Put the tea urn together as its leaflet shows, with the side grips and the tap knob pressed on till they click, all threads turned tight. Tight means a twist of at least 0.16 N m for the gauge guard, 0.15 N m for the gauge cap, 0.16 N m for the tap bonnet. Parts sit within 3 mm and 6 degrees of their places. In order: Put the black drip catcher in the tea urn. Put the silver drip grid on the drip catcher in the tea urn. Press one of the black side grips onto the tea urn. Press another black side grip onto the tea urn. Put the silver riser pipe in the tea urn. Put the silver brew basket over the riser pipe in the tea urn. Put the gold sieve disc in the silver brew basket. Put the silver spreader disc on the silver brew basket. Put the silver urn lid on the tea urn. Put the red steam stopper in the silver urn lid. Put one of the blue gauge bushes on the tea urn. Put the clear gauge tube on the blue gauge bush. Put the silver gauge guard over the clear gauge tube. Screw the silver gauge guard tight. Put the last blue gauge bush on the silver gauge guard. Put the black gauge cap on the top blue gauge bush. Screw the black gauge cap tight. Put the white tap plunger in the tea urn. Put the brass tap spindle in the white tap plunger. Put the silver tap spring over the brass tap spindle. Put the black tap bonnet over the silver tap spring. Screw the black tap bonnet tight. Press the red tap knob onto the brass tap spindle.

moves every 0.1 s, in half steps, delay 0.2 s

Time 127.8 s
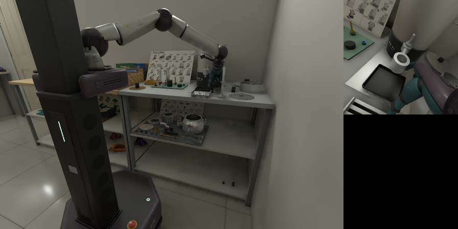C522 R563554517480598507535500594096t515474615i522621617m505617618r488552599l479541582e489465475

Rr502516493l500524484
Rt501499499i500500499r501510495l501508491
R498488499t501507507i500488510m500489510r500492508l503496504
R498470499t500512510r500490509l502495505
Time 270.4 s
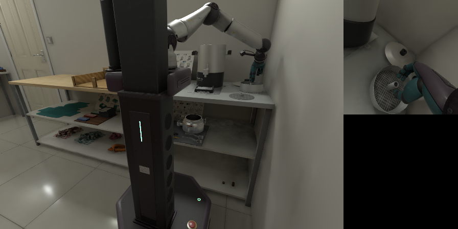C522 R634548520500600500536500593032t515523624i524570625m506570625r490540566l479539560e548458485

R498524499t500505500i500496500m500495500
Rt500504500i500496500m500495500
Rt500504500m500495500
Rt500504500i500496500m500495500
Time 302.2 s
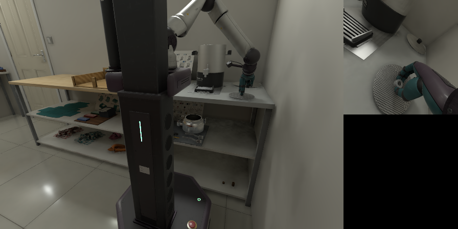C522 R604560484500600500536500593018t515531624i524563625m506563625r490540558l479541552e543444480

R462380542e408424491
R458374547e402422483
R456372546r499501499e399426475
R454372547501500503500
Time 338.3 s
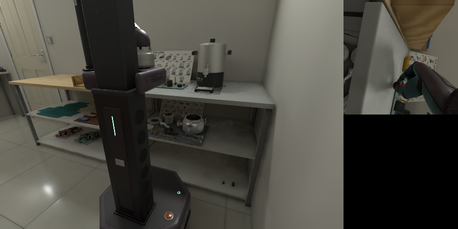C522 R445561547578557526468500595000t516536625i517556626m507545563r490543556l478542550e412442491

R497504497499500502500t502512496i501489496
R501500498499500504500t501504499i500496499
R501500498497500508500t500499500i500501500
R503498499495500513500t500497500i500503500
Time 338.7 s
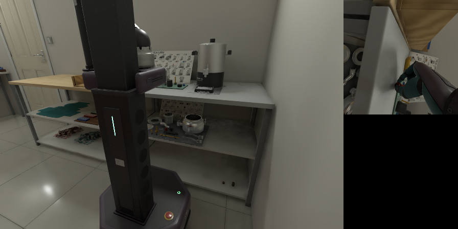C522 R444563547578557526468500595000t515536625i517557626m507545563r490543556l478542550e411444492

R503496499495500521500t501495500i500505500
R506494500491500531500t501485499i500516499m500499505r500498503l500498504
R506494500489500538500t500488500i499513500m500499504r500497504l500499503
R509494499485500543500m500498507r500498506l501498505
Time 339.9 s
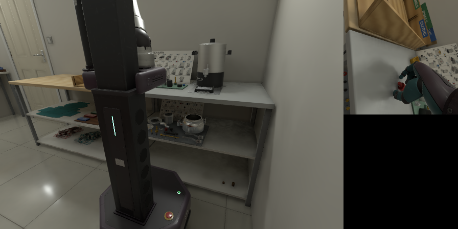C522 R445563547533594512468500595021t515521625i515572626m506543574r490540564l478539558e445427497

R523496506485500550500
R521496505485500550500
R521496505485500550500
R521496507485500548500
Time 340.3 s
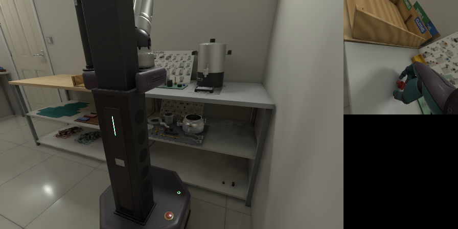C522 R447563547507600502468501595021t515521625i515572626m506543574r490540566l479539560e472427499

R519496507487500544500
R517496506492500535500
R511496504496500524500
R506496502497500514500
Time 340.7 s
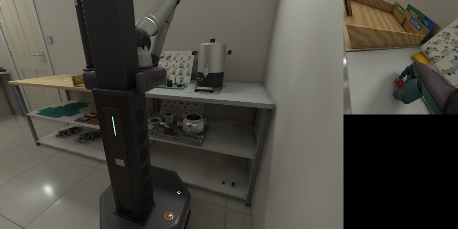C522 R449563548481598492467501594021t515521625i515572626m506543574r490540566l479539560e503437495

hold
hold
hold
hold
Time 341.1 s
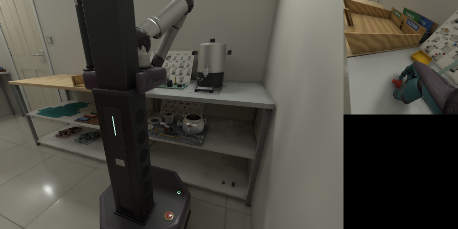C522 R450562548471595490467500594021t515521625i515572626m506543574r490540566l479539560e516444491

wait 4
R499500497
hold
hold
hold
R501498498502502501500t500506500i500495500
R500498500502504501500
Rt500506500i500494500
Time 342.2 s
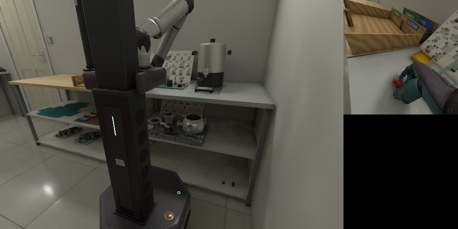C522 R450562548471595490467500595021t515521625i515572626m506543574r490540566l479539560e517445491

R500498500500502500500t500505500i500494500
Rt500505500i500494500
Rt500505500i500494500
Rt500504499i500495499
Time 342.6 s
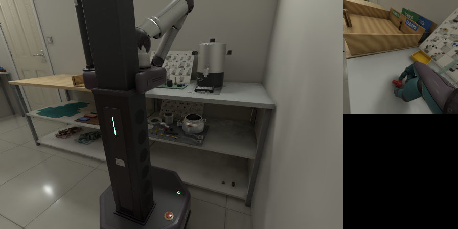C522 R450562549470595491469500595011t515529625i516566626m506543574r490540566l479539560e516445491

Rt500509497i501490497m500500498r500500498l500500498
Rt501514495i502485494m500500497r500500497
Ri502486495m500500497r500500497l501500497
Rt501517495i502485495m500500497r500500497
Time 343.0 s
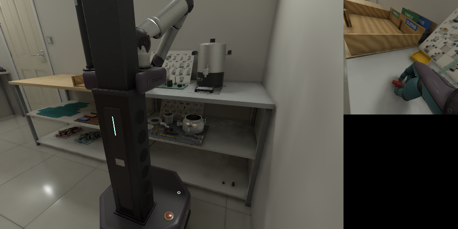C522 R450562549470595491469500595009t515530625i515563626m506543574r490540565l479539559e516444491

Rm500500497r500500497l501500498
Rt501516496m500500497r500500497l500500498
hold
R501488498m500500497r500501497l500500498
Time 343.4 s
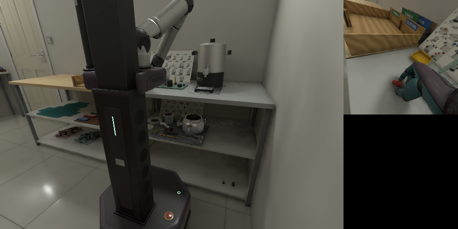C522 R450562549470595491469500595008t515530624i515563625m506544569r490540561l479539556e516445491

R503470499
R514444496500502494500t502516495m500500497r500501498l500501498
R534418495501506484500
R554400491504510472500m500501498r499501498l500501498
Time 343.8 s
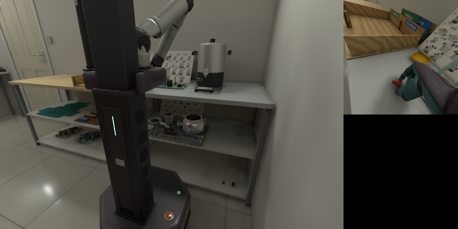C522 R450560549470595490469500595008t515530625i515563625m506544566r490541558l479540553e516443490

R570390488506514466500
R579386487505516461500
R583384487506516460500m500501499r500502499l500501499
R582384488506516460500
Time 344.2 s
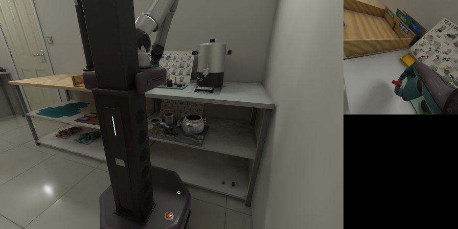C522 R459544548485599494475502597008t515531625i515563625m506545564r490542556l478541551e505426479

R582384488506516458500
R582386488506516458500
R584386489504516457500
R585386487504518459500
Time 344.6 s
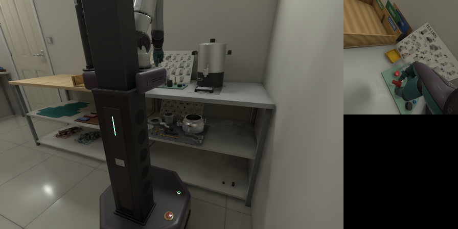C522 R474526546507600498484503599009t515531625i515563625m506545563r490543555l478542550e484410462

R587386488504518459500
R590388491504518457500
R592392496504516457500
R599402503503516456500
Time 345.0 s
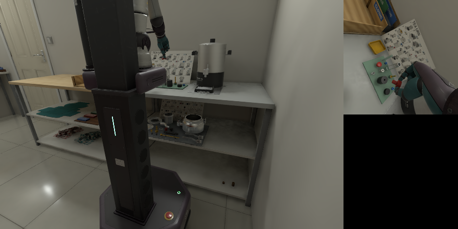C522 R489508545530595498495503600009t515531625i515563625m506545563r490543555l478542550e468405449

R606410512501518456500
R614420521499518455500
R617430528497518454500
R621442536494516456500
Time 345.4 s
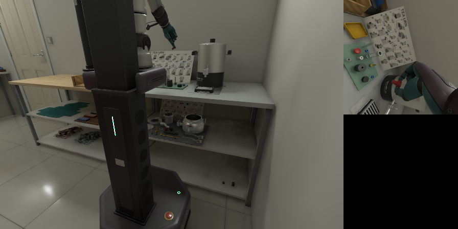C522 R506491546552585496505502600009t515531625i515563625m506545563r490543555l478542550e464405443

R623454543494516456500
R627462549492516457500
R628466551492516457500
R628468551492516457500
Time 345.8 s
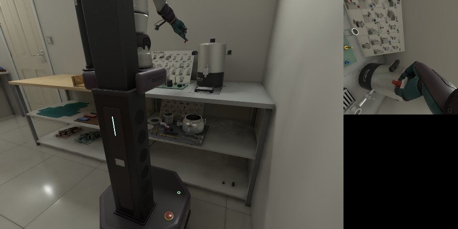C522 R526482552570570488515502599009t515531625i515563625m506545563r490543555l478542550e468405451

R626470550492516457500
R628470551491516459500e552538592
R628470551491516459500e554546593
R625476550493516459500
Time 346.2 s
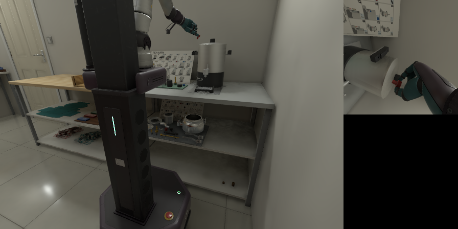C522 R547475560583551477525503597009t515531625i515563625m506545563r490543555l478542550e476409465

R618484545492514461500
R593498537494512468500
R558516522
R526524509
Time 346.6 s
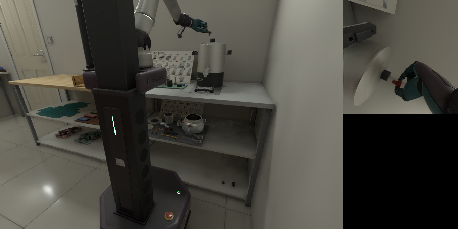C522 R568471569589531467534500594009t515531625i515563625m506545563r490543555l478542550e484417480

R510518501499500496500
hold
R501504498
hold
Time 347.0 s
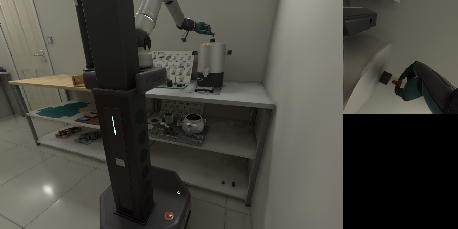C522 R573473571590525465536499593009t515531625i515563625m506545563r490543555l478542550e487422487

hold
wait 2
R499506497
R497512497498500499500
R497516497
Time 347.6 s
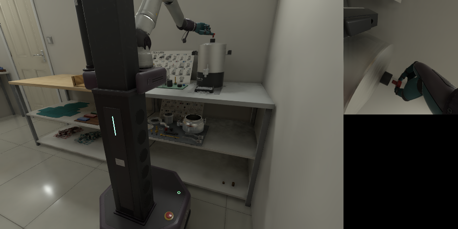C522 R573474571590525465536499593009t515531625i515563625m506545563r490543555l478542550e487422487

R499516497
hold
R501506498
hold
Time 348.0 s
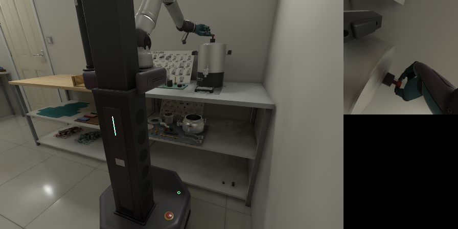C522 R573476571591524465536500593009t515531625i515563625m506545563r490543555l478542550e487423488

hold
hold
R499506497
R499512497
R501518498
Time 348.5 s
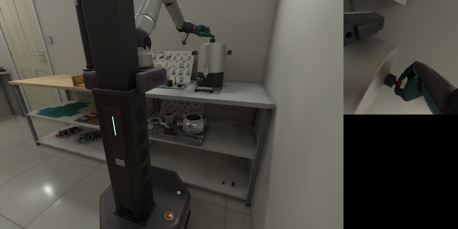C522 R573477571591524465536500593009t515531625i515563625m506545563r490543555l478542550e487423488

R501516498
hold
hold
hold
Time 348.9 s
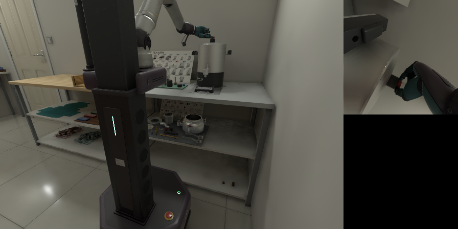C522 R573479571591524465536500593009t515531625i515563625m506545563r490543555l478542550e487424489

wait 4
Rt501508498i501492498
Rt501500500i500499500
Rt500498500i500502500
Rt500496500i500504500
Rt501491500i500509500m500500502r500499502l500499501
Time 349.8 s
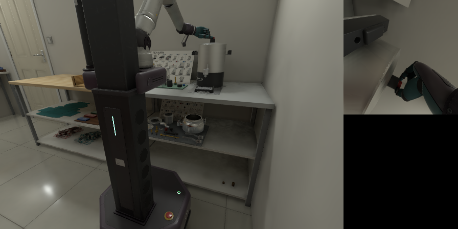C522 R573480571591524465536500593010t514529625i515564626m506545563r490543555l478542550e487424489

Rt501491500i500510500m500498507r500496504l501498505
Rt501493499i500508499m500500506r500499505l501499504
Rt500499500i500501500m500500506r500499503l501498504
Ri500498500m500499505r500501504l500499504
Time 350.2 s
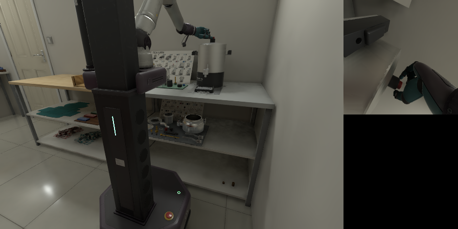C522 R573480571591524465536500593023t515520625i515574626m506544567r490541559l478540554e488424489

Rt500502500m500499504r500500504l500499504
Rl500501503
Ri500499500m500500501r500500502l501500502
R501492496
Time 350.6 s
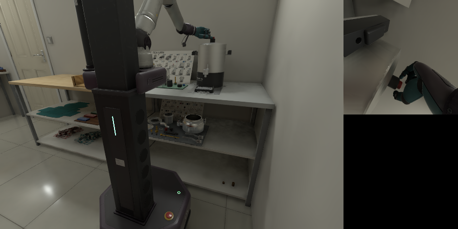C522 R573480571591524465536500593023t515521624i515573625m506543573r490541564l478539558e488424489

R499482496r500499501
R499472496r500499501
R499466497
R501470498
hold
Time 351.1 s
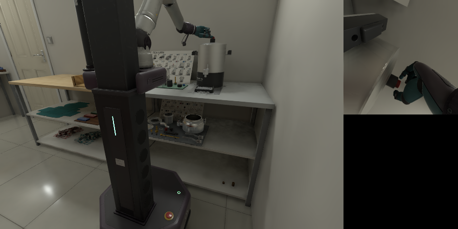C522 R573478571591524465536500593022t515521624i515573625m506543574r490540566l479539560e487423488

hold
hold
hold
hold
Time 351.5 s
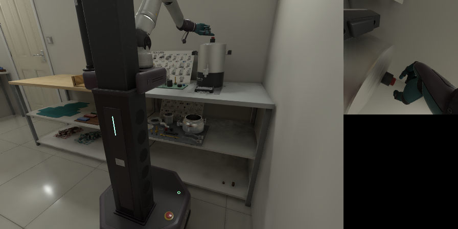C522 R573474571591524465536500593022t515521624i515573625m506543574r490540566l479539560e487422487

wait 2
Rt500499500i500501500m500500501
Rt500492501i501510501m499501510
Rt500480502i502518502m498514535
Rt500473499i505527499m499537546
Rt500476497i507521497m499557536
Ri506513497m502543514
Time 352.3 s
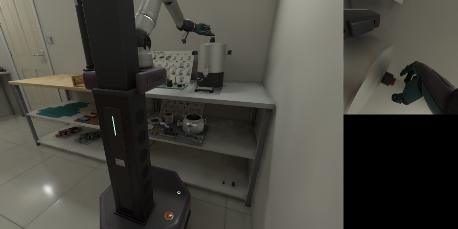C522 R573474571591524465536500593047t515507626i517588627m505549601r490540566l479539560e487422487

Rm502526502
hold
Rm500505500
hold
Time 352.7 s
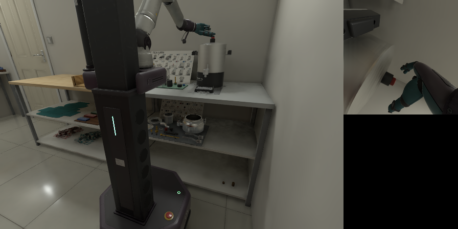C522 R573474571591524465536500593096t515488623i523606624m506603626r490540566l479539560e487422487

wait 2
R481498493t500504501i500497501m500498500
R459498490502500501500t500517502i500484502m500489500
R433498487507504505500i500484501m500488500
R416496486514510509500t500513500i500489500m500489500
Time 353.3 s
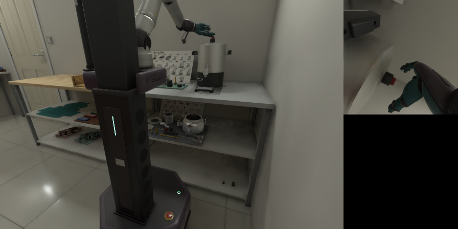C522 R572475570591524465536500593096t515491624i523603625m506604625r490540566l479539560e487422487

R418496486521520514500t500509500i500490500m500488500
R430494488528526518500t500512500i500489500m500488500
R444494489531528521500t500513500i500489500m500488500
R453494490533530522500i500489500m500488500
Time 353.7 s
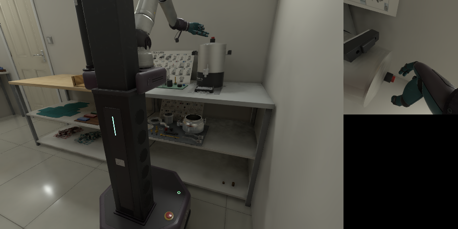C522 R559474568587532462542494591062t515509625i523585626m506587626r490540566l479539560e482419485

R456494491533530522500t500509500i500495500m500488500e500500500
R458492492533530522500t500502500i500494500m500495500
R463494491532530524500t500503500m500496500
R465494490532530524500t501503499m500498499l500500499
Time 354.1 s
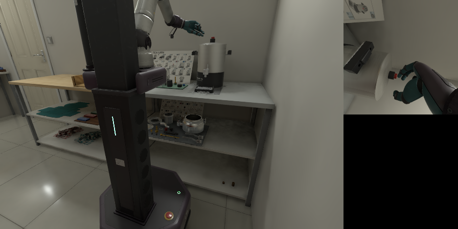C522 R550474567575549456557485580036t515522625i523573626m506572626r490540566l479539560e480419485

R465494490533530522500t501508498i500495499m500495499r500500498l500501498
R467494491533528522500t500501500i500499500m500499500r500500501l500501500
R467494491533528522500r500500501l500500501
R470494489534530523500
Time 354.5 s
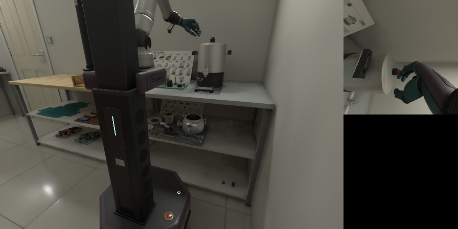C522 R544474566560566455572480566026t515527623i523567625m506568625r490540565l479539559e480418484

R470496489534530523500
R470498489533530522500
R470502489533530522500
R470504488533530522500
